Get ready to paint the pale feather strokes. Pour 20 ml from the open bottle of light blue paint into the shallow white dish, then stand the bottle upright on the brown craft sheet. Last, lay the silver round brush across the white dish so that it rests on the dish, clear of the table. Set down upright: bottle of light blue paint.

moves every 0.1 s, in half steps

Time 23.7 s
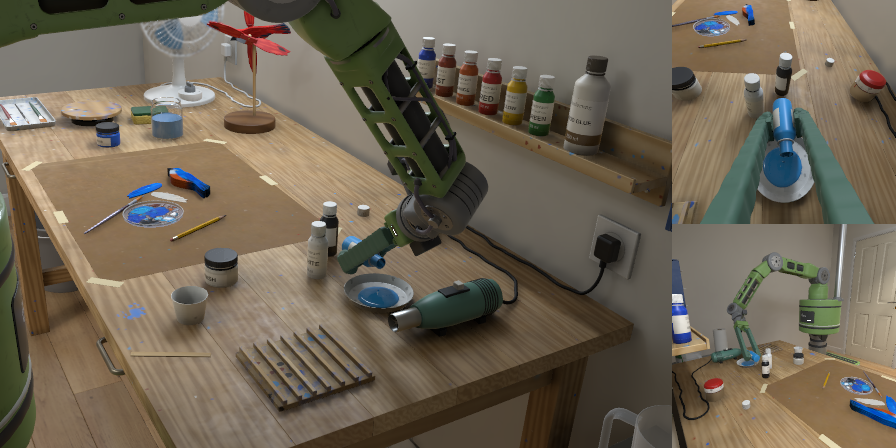C526 R516656532472567569582480553032e481528450

R501504497467498482500
R502504495467498482500
R503502494469500481500
R502498492468500479500
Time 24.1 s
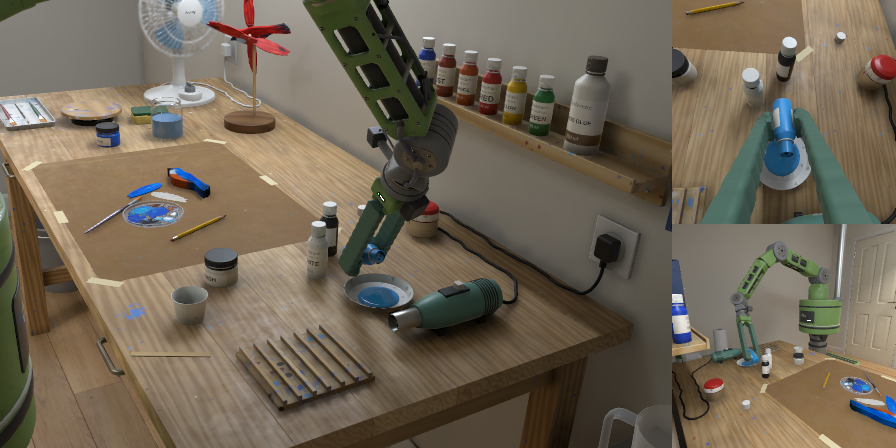C526 R516656531483585551579481558032e474515457

R503492494468498479500
R505486497471496480500
R505476504477488479500
R503466514485480476500
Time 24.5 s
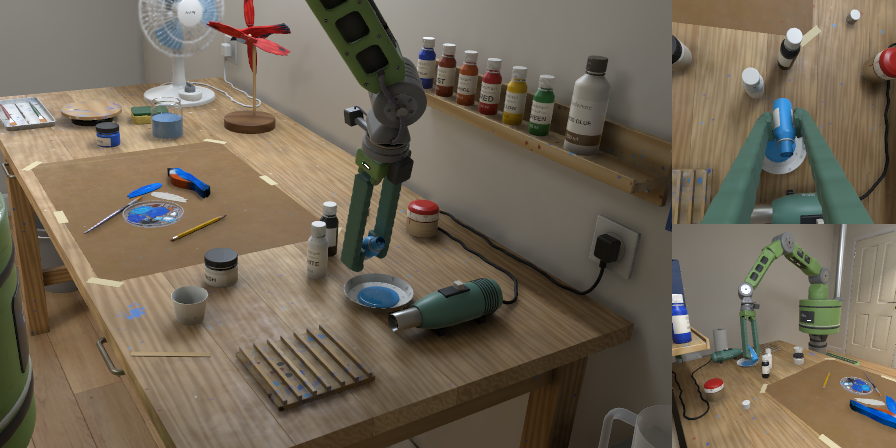C526 R517653531496595531573482566032e465506465

R502462520492474477500
R500462525497472479500
R499464528497470479500
R497464527498470480500
